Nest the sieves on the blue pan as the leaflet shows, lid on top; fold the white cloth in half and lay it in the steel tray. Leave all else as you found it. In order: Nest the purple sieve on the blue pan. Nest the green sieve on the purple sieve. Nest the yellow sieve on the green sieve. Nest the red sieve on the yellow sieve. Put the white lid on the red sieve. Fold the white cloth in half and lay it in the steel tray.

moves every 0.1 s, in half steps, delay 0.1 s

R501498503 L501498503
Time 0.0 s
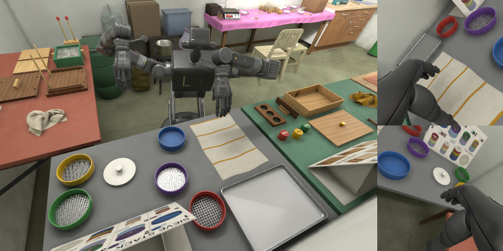C546 R435628444500600500510500400096t515488623i521606624m504606625r487607622l472604602e387619520 L541640417500600500490500600096t515512623i521394624m504394625r487393622l472396602e610615466

hold
Ri501500500r500489501l500498501
Ri502500500m501500500r500458494l502476507
Ri502500500m502500500r502437467l506446496
Rm502500500r503449447l507439468
Rr502476456l505461455
Rr501496479l501489465
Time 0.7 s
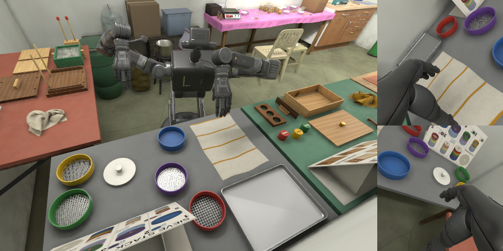C546 R435628444500600500510500400096t515488623i523605624m506606625r489543591l477550598e387619520 L541640417500600500490500600096t515512623i521394624m504394625r487393622l472396602e610615466

Rl500501483
Rr500500498
R504498502r500501496l501500497 L502500501
Re498494499 Le502498501
R502500501r500500498e495490502 Le503492503
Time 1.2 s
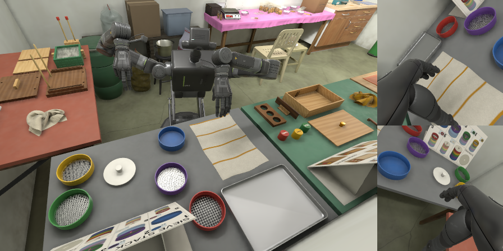C546 R435628444500600500510500400096t515488623i523606624m506606625r490540568l479539560e387619520 L541640417500600500490500600096t515512623i521394624m504394625r487393622l472396602e610615466

Rr500500499e492486503 L503498503e503486508
Re491482505 L503502503e503484508
Re491478505 L502502501e504480510
R502500501e491474507 Le502474512
Re489474506 L502502501e502472512
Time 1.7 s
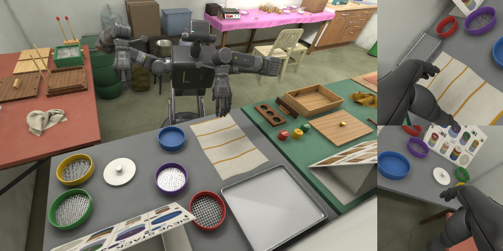C546 R435628444500600500510500400096t515488623i523606624m506606625r490540566l479539560e386615521 L541640417500600500490500600096t515512623i521394624m504394625r487393622l472396602e611611468

Re489472506 Le503470514
Re489470506 Le501470513
Re491470507 Le501470513
Re491470507 L502498501e499470513
Re493472506 Le500472511
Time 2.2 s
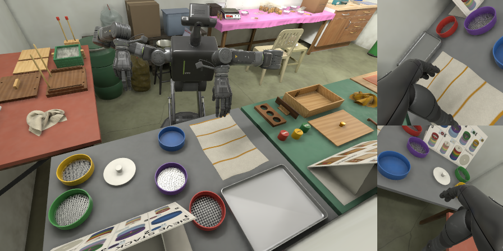C546 R435628444500600500510500400096t515488623i523606624m506606625r490540566l479539560e383607523 L541640417500600500490500600096t515512623i521394624m504394625r487393622l472396602e612603471

R503496503e493476506 L501498503e498474510
Re494478504 Le499478508
Re496480505 L501496503e499480508
R501496503e497484503 Le499482506
Re499488502
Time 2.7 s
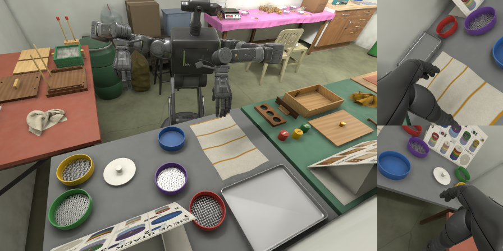C546 R435628444500600500510500400096t515488623i523606624m506606625r490540566l479539560e381601525 L541640417500600500490500600096t515512623i521394624m504394625r487393622l472396602e611597474

R502494501 L504494502
hold
hold
L501494503
hold
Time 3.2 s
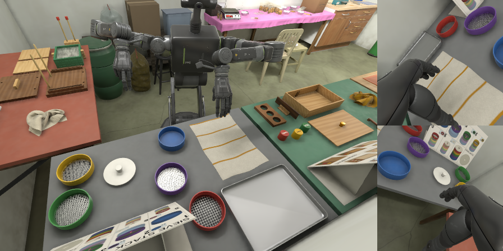C546 R435628444500600501510501400096t515488623i523606624m506606625r490540566l479539560e381599525 L541640417500600500490500600096t515512623i521394624m504394625r487393622l472396602e611596474

hold
hold
B502498502
B509492511
B519482524
B530473537
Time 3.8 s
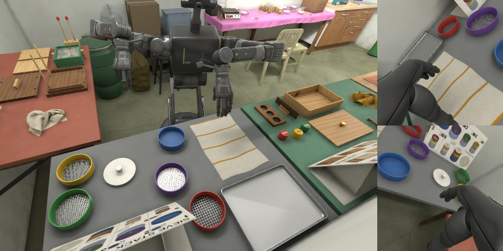C546 R436627441500600500512500401096t515488623i523606624m506606625r490540566l479539560e380599523 L542640416500600500488500599096t515512623i521394624m504394625r487393622l472396602e611595474

B538466547
B544462553
L501500498 B548459557
B547460556
B542463552
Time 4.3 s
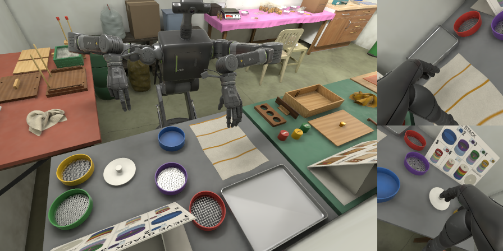C546 R440628403500600500530500404096t515488623i523606624m506606625r490540566l479539560e372599478 L550640398500600500470500596096t515512623i521394624m504394625r487393622l472396602e608595469

B537468545
B528476534
B517484521
B507493509
hold
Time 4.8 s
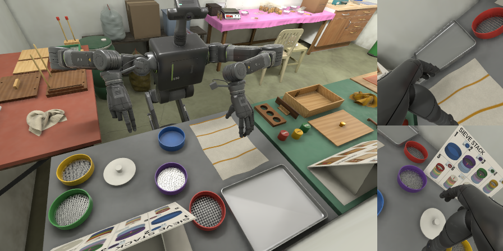C546 R449628378500600501542501409096t515488623i523606624m506606625r490540566l479539560e371599439 L558641386500600501458499591096t515512623i521394624m504394625r487393622l472396602e606595465

hold
hold
hold
hold
hold
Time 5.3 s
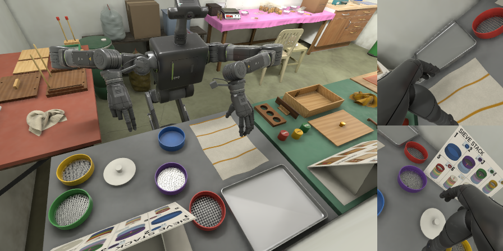C546 R449628379500600501542500409096t515488623i523606624m506606625r490540566l479539560e372599438 L558640387500600500458500591096t515512623i521394624m504394625r487393622l472396602e606596464

hold
hold
hold
R504500500i501498501
R518510493494502498500t500506501i500491501m500494500
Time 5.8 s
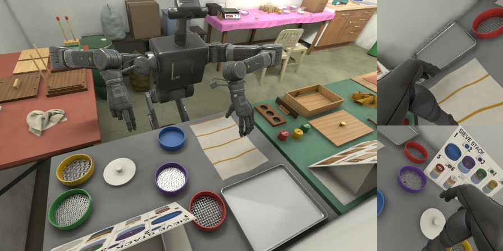C546 R449628379500600500542500409096t515488623i523606624m506606625r490540566l479539560e371599438 L558640387500600500458500591096t515512623i521394624m504394625r487393622l472396602e606595464

R536524483491502496500t500511501i500486501m500488500
R553542473485500494500t500511501i500488500m500488500
R565556465482496492500t500512500i500490500m500488500
R569566460482490492500t500513500i500489500m500488500
R566570458482484490500t500512500i500489500m500488500
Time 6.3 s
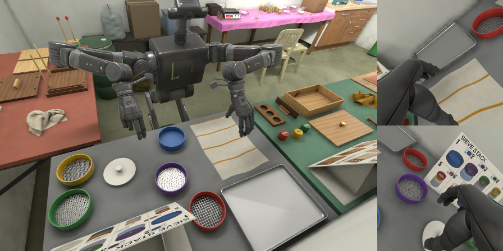C546 R460638372504599490542489410072t515502624i523588626m506591625r490540566l479539560e375592434 L558640387500600500458500591096t515512623i521394624m504394625r487393622l472396602e606596464

R562574457482478490500t500513500i500489500m500488500
R558576455483472488500t500511500i500489500m500488500
R554578456485470489500t500510500i500495500m500493500
R546574459487468490500t500502500i500496500m500495500
R534560467489472491500t500502500m500497500
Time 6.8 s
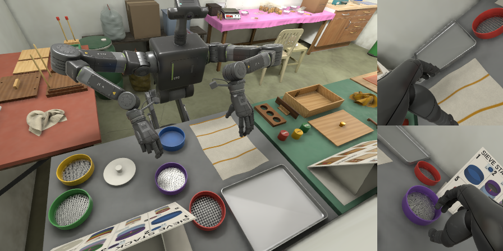C546 R476658359516597480559474423039t515520624i523573626m506574625r490540566l479539560e385591421 L558640387500600500458500591096t515512623i521394624m504394625r487393622l472396602e606595464

R524542475492480492500i500498500m500498500
R512522488495490496500t500508499i500495499m500496499r500501498l500500498
Rt500501500i500499500m500499500r500501500l500500499
R499498502498500499500t500501500i500501500
Rr500500501l500500501
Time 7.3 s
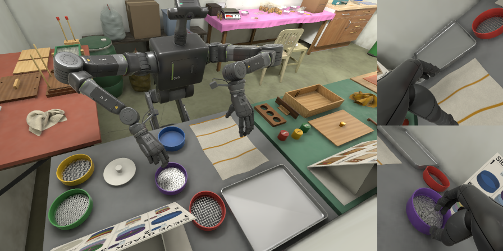C546 R480666355522595478567469432031t515523624i523570625m506570625r490541565l479539559e389596414 L558640387500600500458500591096t515512623i521394624m504394625r487393622l472396602e606595464

hold
R502504501t500504500i500495500m500495500
R501516503t500505500
R499532502i500495500m500495500
R499544502t500504500i500495500m500495500
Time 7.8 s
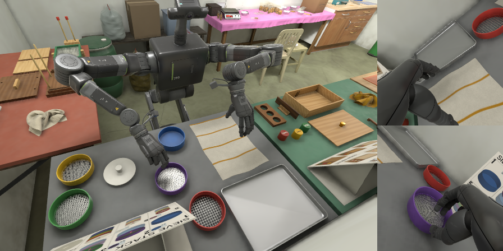C546 R480668355522595478567469433025t515526624i523567625m506567625r490541566l479539560e388598413 L558640387500600500458500591096t515512623i521394624m504394625r487393622l472396602e606595464

R499546502t500504500i500495500m500495500
R501540503t500504500i500495500m500495500
R501528503t500504500i500494500m500495500
R501518503t500504500i500494500m500495500
R501506503t500504500i500494500m500495500
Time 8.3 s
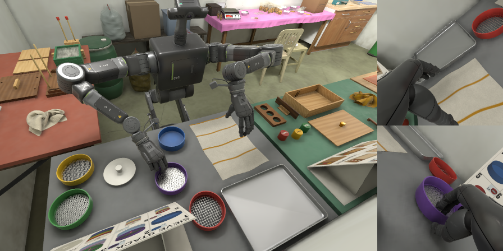C546 R480679355522595478567469432012t515532624i524559626m506559625r490541566l479539560e389606411 L558640387500600500458500591096t515512623i521394624m504394625r487393622l472396602e606595464

Rt500504500i500494500m500495500
Rt500504500i500494500m500495500
Rt500504500m500494499
Rt500505500i500499499
Rt500504498i499495498m500498498
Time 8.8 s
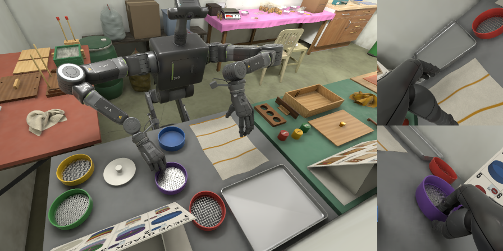C546 R480679355522595477567468433002t515536625i524553626m506553626r490541566l479539560e388607411 L558640387500600500458500591096t515512623i521394624m504394625r487393622l472396602e606595464

Rt501510496i498493497m500497497r500500498l500500498
R499498502t501514495i498491497m500494497r500500497l501500497
R501480503t501514495
R500460504500498500500r500500497l501501497
R500432511498496499500m499494497r500500497
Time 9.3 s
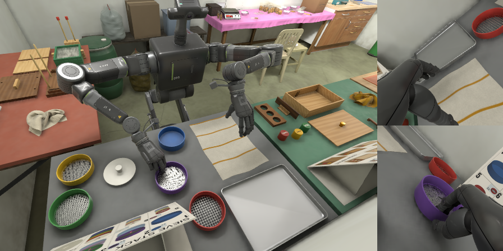C546 R480677355522595478567469432000t515537624i524551626m507553625r490540563l479539557e388606411 L558640387500600500458500591096t515512623i521394624m504394625r487393622l472396602e606595464

R497418523498492499500t502514495l500500498
R492424549500482500500r500500497l500500498
R490444574500472500500
R486466590500466500500r500501497l500501498
R483482597499462502500
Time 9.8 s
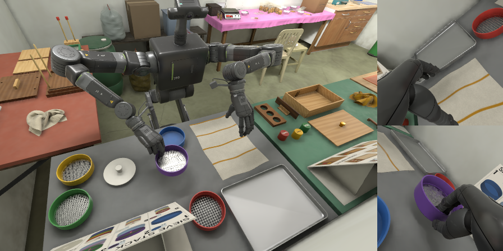C546 R478662366526595481576468443000t515537624i524551626m506553625r490540559l479540553e385592420 L558640387500600500458500591096t515512623i521394624m504394625r487393622l472396602e606595464

R482496599499462502500
R484502600502462501500t503514495r499501498l500501499
R484506600502462501500
R484508593502464501500
R488510580502470501500
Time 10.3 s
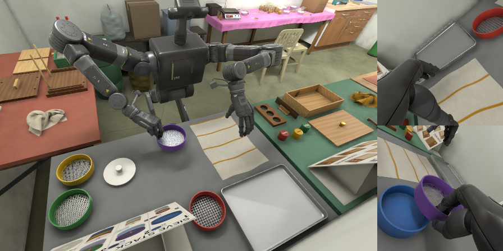C546 R474661391530595490590468471000t515537624i524551626m506553625r490542557l478541552e387574432 L558640387500600500458500591096t515512623i521394624m504394625r487393622l472396602e606595464

R491508561502476501500
R496504535500486500500
hold
R500498504
hold
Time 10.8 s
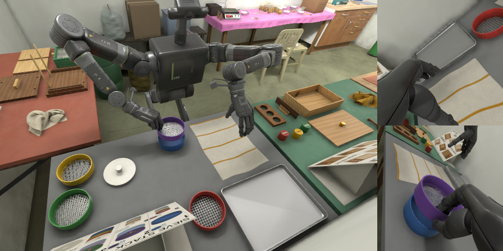C546 R472663401532595494593468483000t515537624i524551626m506553625r490542556l478541552e388570434 L558640387500600500458500591096t515512623i521394624m504394625r487393622l472396602e606595464

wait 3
R502496505
hold
hold
R501496503
hold
hold
